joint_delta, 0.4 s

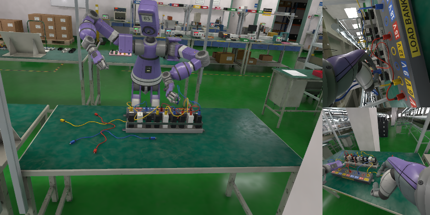R joints 39 130 -31 122 2 29 152, 406 -291 267, -4 63 -77, 100 3 -3, 9, tips 17 30 107, 18 64 108, 6 44 74, -10 40 66. L joints 119 36 -120 117 8 -84 43, 577 163 112, 56 68 -47, -77 64 0, 2, tips 18 -34 106, 19 -57 108, 7 -45 63, -11 -44 55. Torso joints 415. Base. Camera 1961 -155 692, -90 14 -40, 12 99 7

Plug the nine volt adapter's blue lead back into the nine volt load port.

R500499500500500500500499t501500500i500500500m500500499r500500500 L467484484479469495505498t501492496i501508495m500500500r500500500 B500500500
